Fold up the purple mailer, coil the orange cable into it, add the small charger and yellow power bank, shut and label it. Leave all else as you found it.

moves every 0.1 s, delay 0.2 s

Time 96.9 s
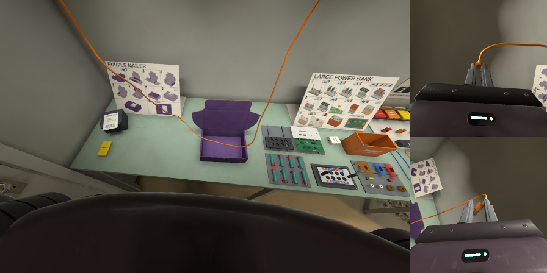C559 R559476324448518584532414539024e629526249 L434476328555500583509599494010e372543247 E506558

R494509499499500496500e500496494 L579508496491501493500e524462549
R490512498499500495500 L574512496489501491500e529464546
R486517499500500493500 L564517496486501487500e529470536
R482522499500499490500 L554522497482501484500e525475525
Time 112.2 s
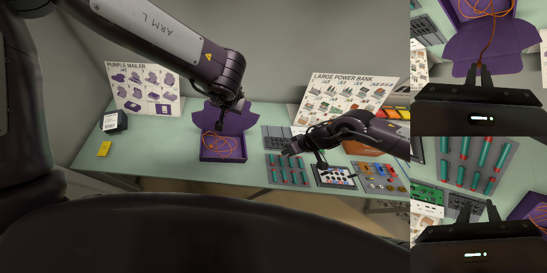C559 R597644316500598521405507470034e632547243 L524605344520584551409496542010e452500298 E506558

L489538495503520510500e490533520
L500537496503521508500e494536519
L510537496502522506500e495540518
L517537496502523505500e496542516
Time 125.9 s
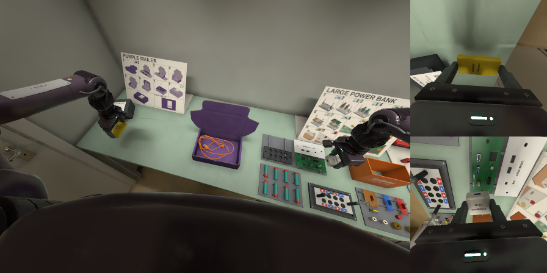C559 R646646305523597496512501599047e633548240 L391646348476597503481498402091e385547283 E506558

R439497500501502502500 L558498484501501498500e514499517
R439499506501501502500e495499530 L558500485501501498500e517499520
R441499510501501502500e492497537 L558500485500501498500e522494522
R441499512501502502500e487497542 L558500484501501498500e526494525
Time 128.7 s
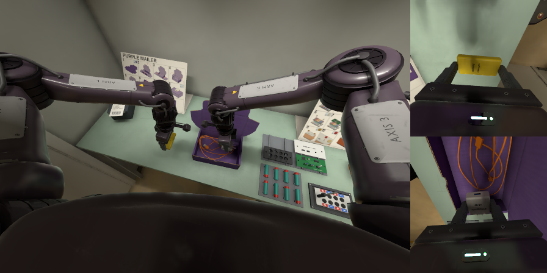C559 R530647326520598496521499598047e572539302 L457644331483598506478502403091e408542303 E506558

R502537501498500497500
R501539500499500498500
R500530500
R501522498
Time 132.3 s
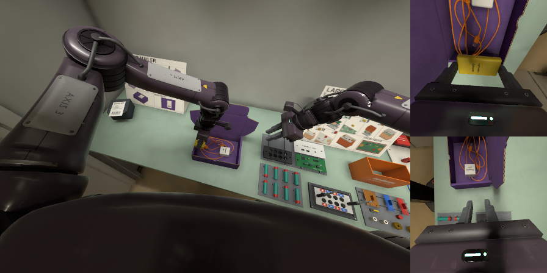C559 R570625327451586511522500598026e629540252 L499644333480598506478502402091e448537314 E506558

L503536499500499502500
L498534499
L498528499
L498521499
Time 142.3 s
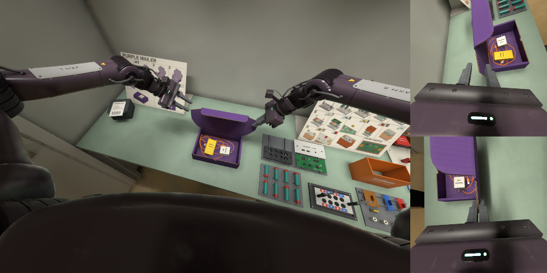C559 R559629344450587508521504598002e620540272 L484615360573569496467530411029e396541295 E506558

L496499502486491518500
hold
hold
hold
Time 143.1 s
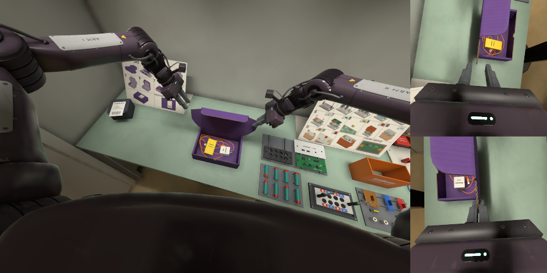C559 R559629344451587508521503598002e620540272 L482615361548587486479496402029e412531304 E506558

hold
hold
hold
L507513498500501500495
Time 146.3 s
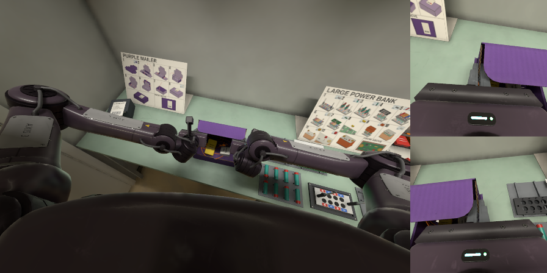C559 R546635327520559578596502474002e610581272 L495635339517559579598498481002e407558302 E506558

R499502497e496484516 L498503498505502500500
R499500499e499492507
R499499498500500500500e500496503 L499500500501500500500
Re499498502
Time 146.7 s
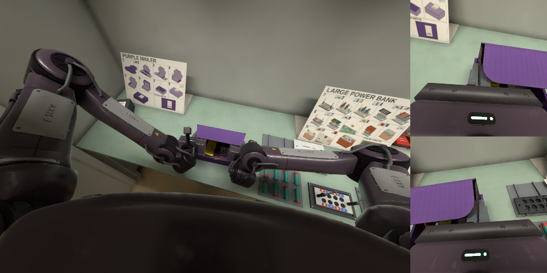C559 R544637325522550584596503473002e606580276 L493637337518551584598497481002e424545311 E506558

R499499499
hold
L499500500501500500514
hold
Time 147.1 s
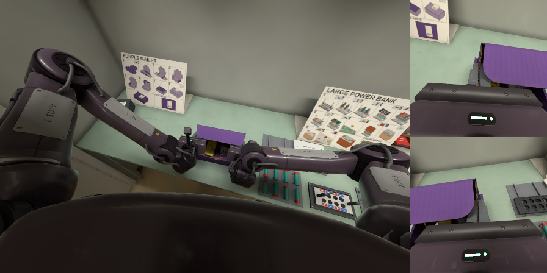C559 R545637325522550584596503473002e607580277 L494637337518551584598497481002e424545312 E506558

hold
hold
hold
hold
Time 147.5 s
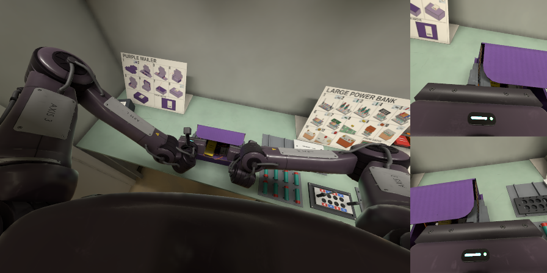C559 R544637325522550584596503473002e607580277 L493637337518550585598498481006e425544312 E506558

L501498497499500500500
L499495490495500501500
L497491482491500502500
L497489479490501502500
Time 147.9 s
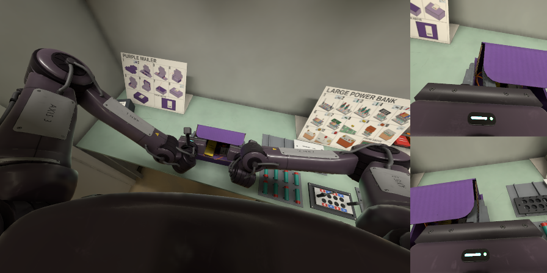C559 R544637325522550584596503473002e607580276 L494637336517552584598498481017e424545311 E506558

L490487482489507503529e444534458
Re499500501 L484485484488516505500e445509454
L479483487488526506500e448483451
L478484491488534507500
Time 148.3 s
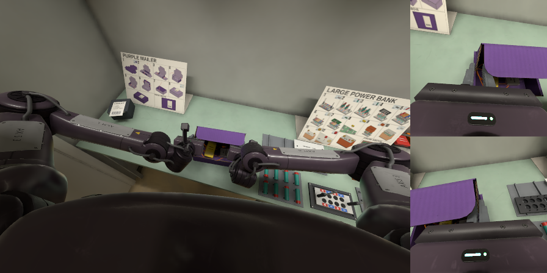C559 R544637325521551584596504474002e607579277 L491632329521565573597499474016e401559298 E506558

L484483495489538507500
L496479499490539509500
L508476502491539512500
L520473505492539514500e531472541
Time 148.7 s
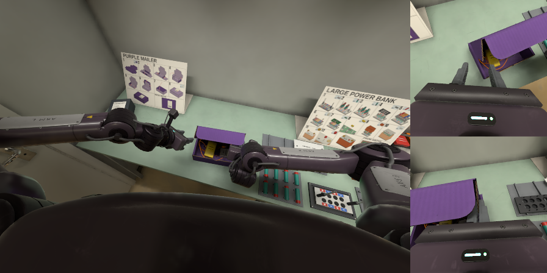C559 R545637325521551583596503473002e608579277 L483625326543579544571500430046e383550279 E506558

L531477505493537516500
L542485503495533519500
L550494500497528520500
L553501498499524519500e592476544
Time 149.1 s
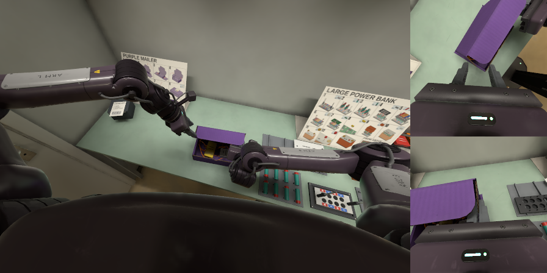C559 R545637325521551584596503474002e608579277 L492615327539592510522501402046e393540292 E506558

L552509496501521519500e596481530
L549518494502518520500e599489517
L539520492502514517500e586498506
L520511495502507509500
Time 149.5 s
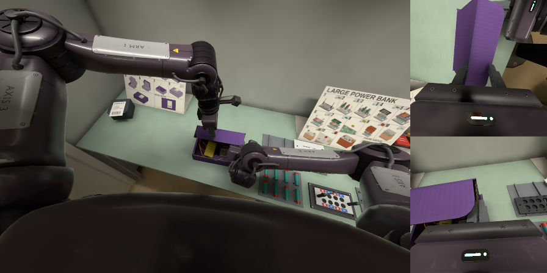C559 R544637325521550584596503474002e607579277 L514617326512599499486500401046e430529311 E506558

L506503497
hold
hold
hold
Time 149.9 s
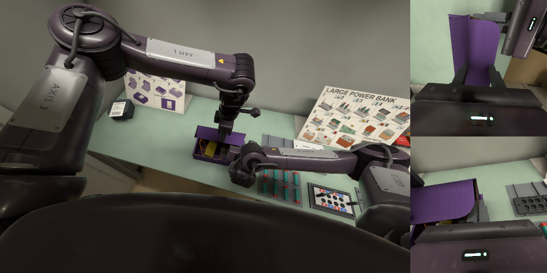C559 R544637325522550584596503473002e606579277 L521621325499600500477500403046e452529313 E506558

hold
hold
R498500498502499499500 L500508497
R500501498503499499514 L501512495500499499500e505503500
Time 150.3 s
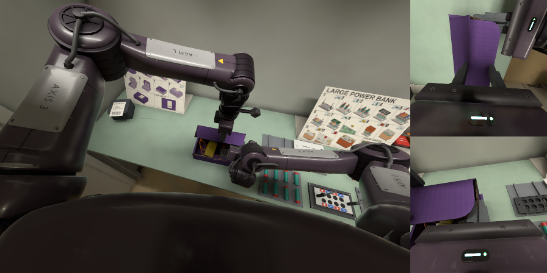C559 R545637325522550584596503473002e607579277 L522621325499600500477500403046e453529313 E506558

Re499482512 L501512496
hold
R500498500
hold
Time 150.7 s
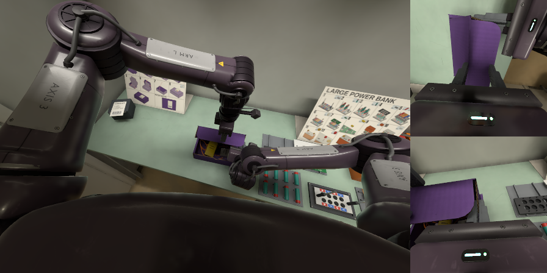C559 R545638325522547585596503474003e606574282 L522622325500600502479502402045e454528313 E506558

hold
R500499498499500500500
R497493487492499501500e517507479
R495488476486498503533e529513459
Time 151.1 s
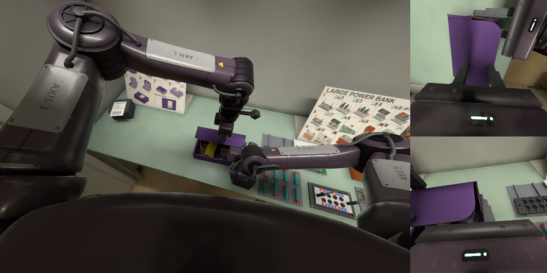C559 R545638325522548585596503474017e607574282 L522623325500600501479501402044e454528313 E506558

R499489479488495502500e526505465
R503494489492491500500e516489485
R502497494493490500500e511479498
R501498494493490500500e507474504 L497504500499500500500
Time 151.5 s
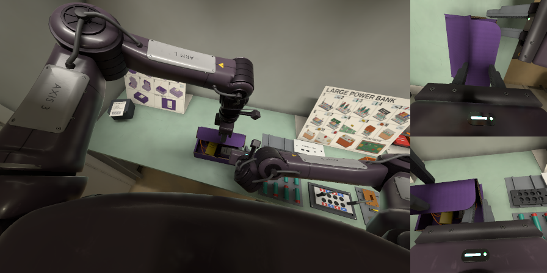C559 R544633317516561577598501479016e615577269 L522623325500600501478501402045e453529313 E506558

R501498493493490499500e505465511
R502499492493491499500e503453516
R501500494495492500500e499442516
R503501498496493499500e497443514
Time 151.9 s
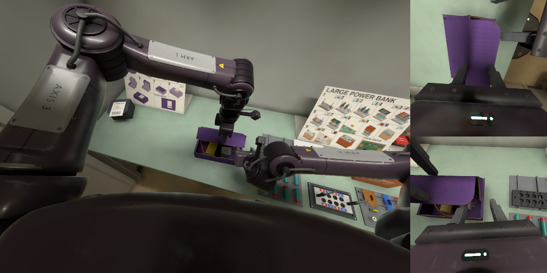C559 R545633314505569572600499494050e619566270 L522624325500600500478500403045e454529313 E506558

R506501500497493499500e498451504
R505501500497493499500e501465496
R505501499497493499500e509482486
R504501499497493500500e513492481
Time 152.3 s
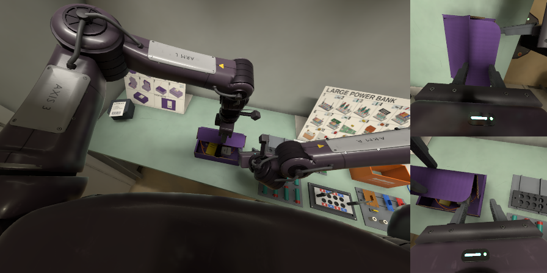C559 R547633314498573568600498505050e618541275 L523624324500600500478500403045e454528313 E506558

R503501498497493500500e515501476
R503501498497493499500e514506478
R503501499497493499500
R503501499498493500500e510502480
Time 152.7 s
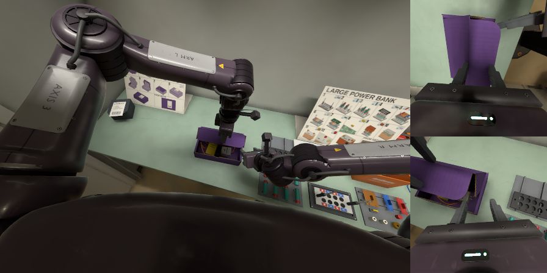C559 R549634313491576564599498516050e623538267 L522624324500600500478500403045e454529313 E506558

R503501499498493500500e510505480
R503501498497493499500
R503501499497493499500e506503484
R503501499497493500500 L497502500500499500505
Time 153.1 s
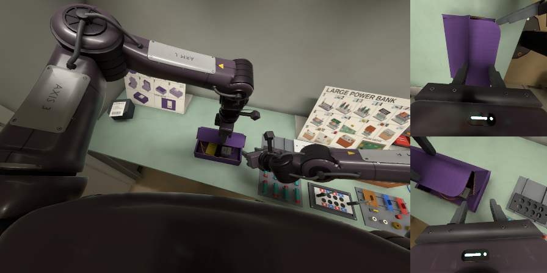C559 R550635313485579560596498527050e627539258 L522624325500600500478500403045e453529313 E506558

R504506500495481498500e508509477 L497503500
R505511504491463496540e507512479 L497504499500499500509
R501516509491451495500e500512504 L497506498
R493519516494447496500e491511533 L496508496499500500512
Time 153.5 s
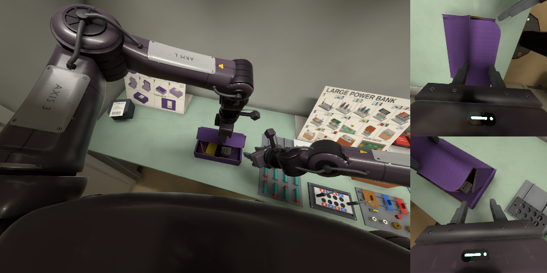C559 R552637313474583549587498549050e630542250 L522624324500600500478500402045e453529313 E506558

R486525518497453497500e483513547 L496511496e500504501
R487533514498466498500 L496512496500500500505e503506501
R492531507499480499500 L497511495e501509502
R497520501501492499500 L497510493500499500504e500509502
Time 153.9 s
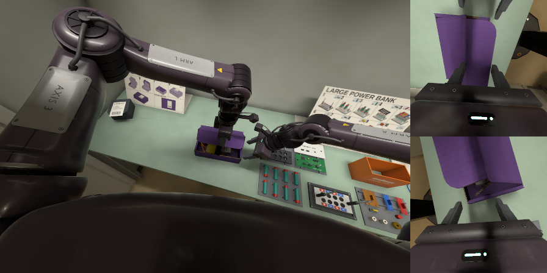C559 R549647320455588515533500594082e627547260 L522627323500600500478500402061e453530313 E506558

R500511498 L497510493e502507501
R500509497 L497510493
R500508499 L498509495
R500508499 L498509498500500500509
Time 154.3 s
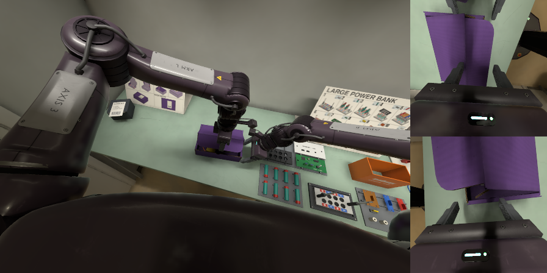C559 R548656320454588510521500598090e622550268 L521631320500600500479500402065e453533313 E506558

R500508499 L498510499
L499511500499500500491
L499514501502500500500
L499518502506500499484
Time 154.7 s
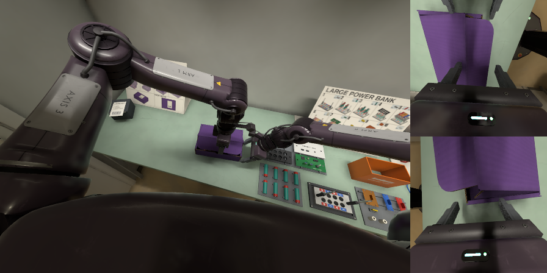C559 R549657322454588512521498598089e623551269 L521635320500600500479500402074e454535315 E506558

L499518501509500498500
L499514500511500497489
L499510501512500497500
L499508501510500498500
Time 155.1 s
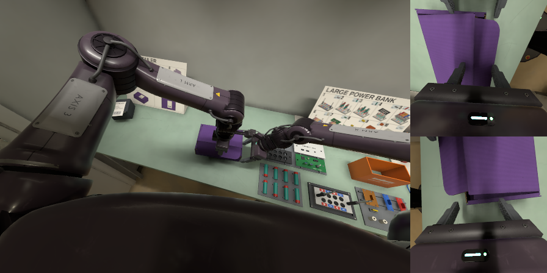C559 R548657321453588513521497598088e623551269 L521642321502599511479511403054e454538315 E506558

L499506502507500498500
L499505501504500499500
L499504501502500500500
hold
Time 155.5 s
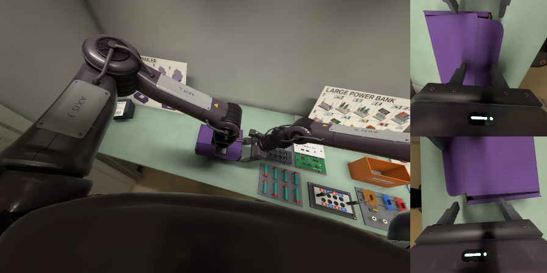C559 R548657322454588513521497598089e623551269 L521645321505597524479524405053e455540315 E506558

hold
R500506498
R500498498
R501490501496500499500
R505489517497498500500
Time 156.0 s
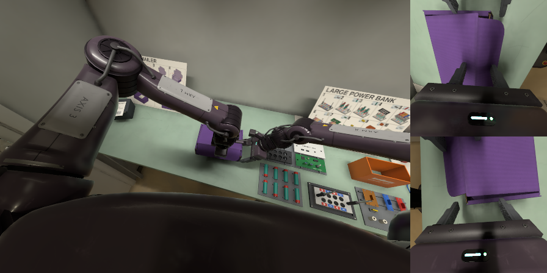C559 R549657322454588513521497598089e623551269 L521646321505597525479526406053e455540315 E506558

R509495528499496500500
R506502520
R502506507
R500508499
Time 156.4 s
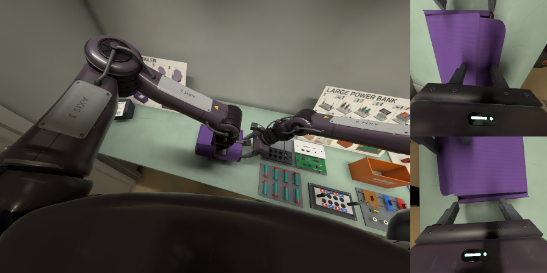C559 R551654327454588508518500598090e621550271 L521646321505597525479525406053e455540314 E506558

R500507498 L500498500498500500513
R500506499 L504496506486498503500e506499499
R500506499 L508492512476496505517
R500507499 L507488510481497503500
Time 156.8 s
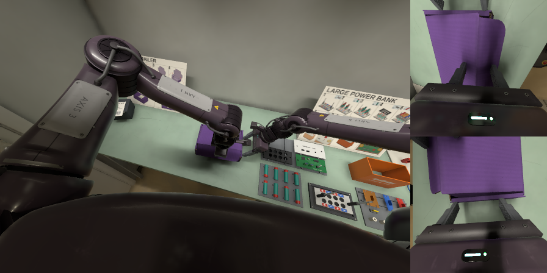C559 R552657329453588508518500598089e619551273 L521646321505597524479524405053e455540314 E506558

L503487504
R500506498 L500488501
L498489501
L499490502
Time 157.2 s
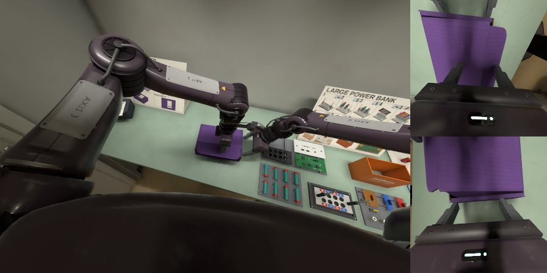C559 R552657330452587508518500598090e619551273 L524641325500600500482500402070e458539314 E506558

L500491502
L500494502
hold
hold
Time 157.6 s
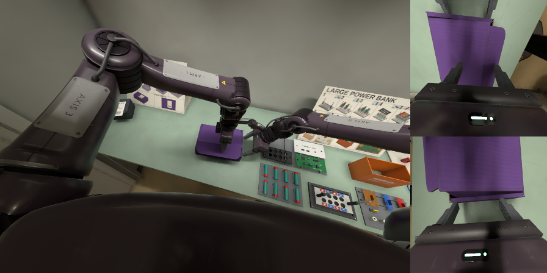C559 R552657330452588509518500598090e620551273 L524637326500600500482500402070e457537314 E506558

hold
hold
hold
L497500500
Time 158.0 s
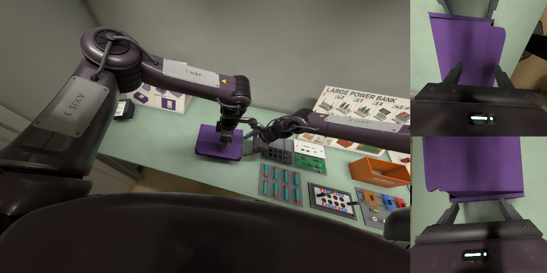C559 R552657330452588509518500598090e620551273 L524637326500600500482500402070e457537314 E506558

hold
hold
L499500500
hold
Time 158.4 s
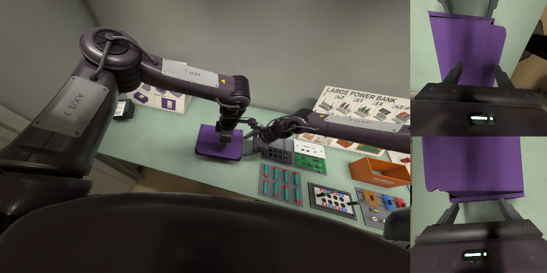C559 R552657330452588509518500598090e620551273 L524637326500600500482500402070e457537314 E506558

L499501498501500500488
L496507489509500499500
L494512481518500497500
L496510487520500496500
L499505498518500496500
L501504504511500498500
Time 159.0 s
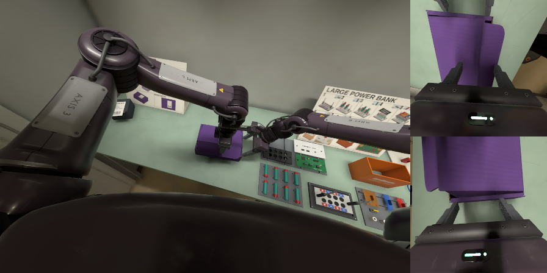C559 R552657330452587509518500598090e620551273 L522640322502599514482514403070e455537314 E506558

L501505505
L500505506
L500504507
L500503508e501501500
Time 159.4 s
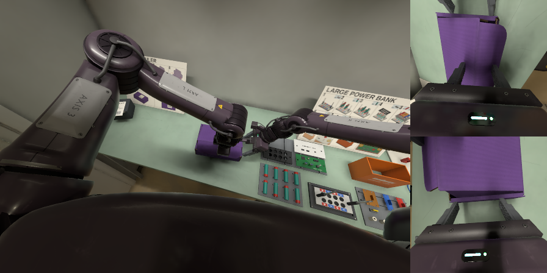C559 R552657330452588509518500598090e620552273 L523642323505595531483531406058e457538314 E506558

L500504509e501501500
L501504509e501502500
L501504509e500503500
L501503509e502503500
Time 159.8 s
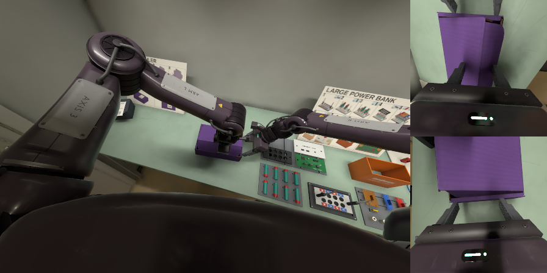C559 R552657330452588509518500598090e619552273 L523644326505595530483531406058e458539314 E506558

L500503507e502502500
L500503504e502502500
Le500502500
L499500501
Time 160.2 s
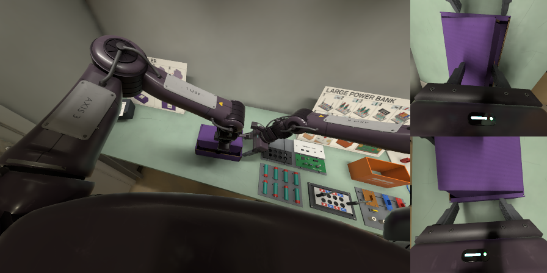C559 R552657330452588509518500598090e619552273 L524646329505595530483530406058e458540314 E506558

hold
L499500501500500499496
L499504499498500500500
L498508496495499501505
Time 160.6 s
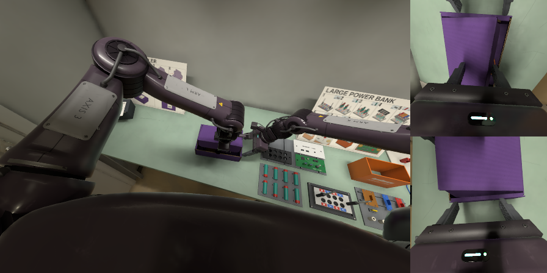C559 R552658330452588509518500598090e619552273 L524647330505595530483530406058e458541314 E506558

L498509495494500501500
L498510495494500501520
L498510494491500501500
L498509492488500502520
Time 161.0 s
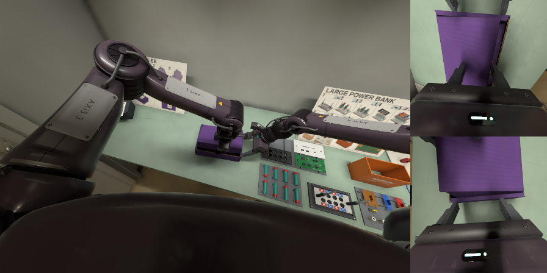C559 R552658330452588509518500598090e619552273 L524649329504597525483525405056e458542315 E506558

L497509491487500502500
L497510490488500502500
L497510490490500502500
L498509492493500502500
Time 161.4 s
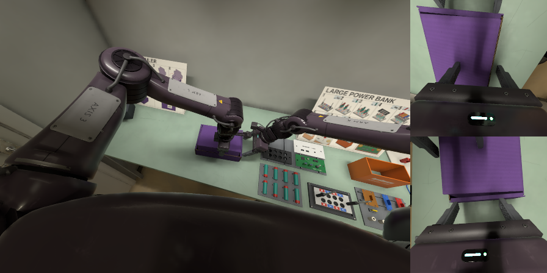C559 R552658330452588508518500598090e619552273 L523652326502599510483510402080e458546314 E506558

L499508496496500501500e507505499
Re496501505 L499507497e505502500
L499505498
R500504498 L499504498
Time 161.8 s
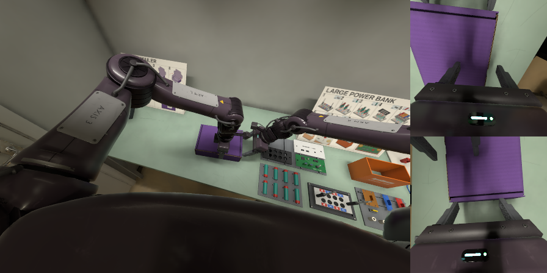C559 R552657330452588509517500598090e620552273 L523655324500600500483500401080e460548314 E506558

R500491499 L499504498
R503475500499500498460 L499502498
R516459503499499495460 L497490499
R529455502499500493460 L493478502499500499460
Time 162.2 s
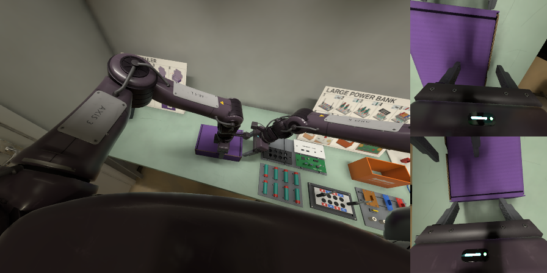C559 R552656330453588508518500598090e620550273 L523656324500600501483501401079e461548314 E506558

R521469501499500495500 L480475514499500496460
R507489499499500498460 L465481526498500494460
R498499499500500499463 L458485534498500493500
L457486536499500492470e456489497
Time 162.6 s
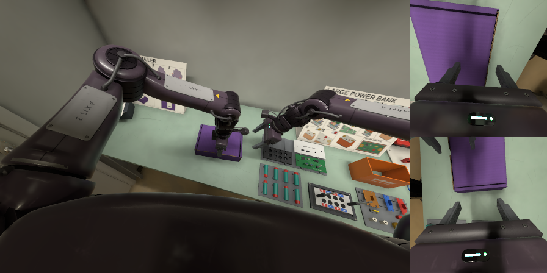C559 R561640331459591507517500598073e622543267 L519649326502600500483500402079e453544315 E506558

L458487533499500492500
L462487530499500493500
L476492517
L492496505500500499500
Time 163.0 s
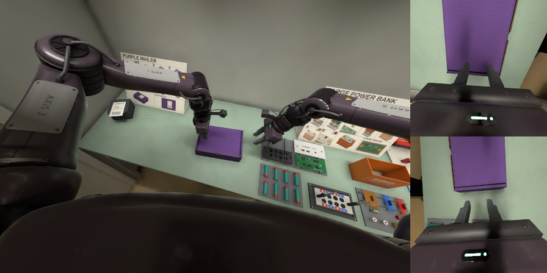C559 R561640330460591507517500598036e623542266 L502643341514599498483500402039e433539313 E506558

hold
hold
hold
R499499499
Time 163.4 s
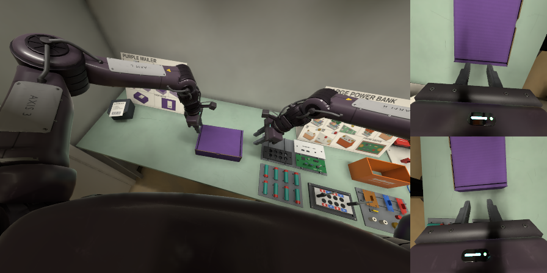C559 R561640330460591507517500598036e623542267 L495641346517598497483500402036e427538312 E506558

hold
L499500499
hold
L495500500501499500488
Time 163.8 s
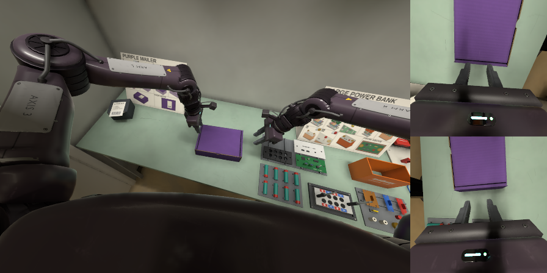C559 R561640330460591507517500598036e623542267 L496641346517599497483500402036e427538312 E506558

L474499504505497499500
L452498508510494497500
L440498509513493496500e445497475
L439498509514493496500e445503469
L441497510514492497500e447511464
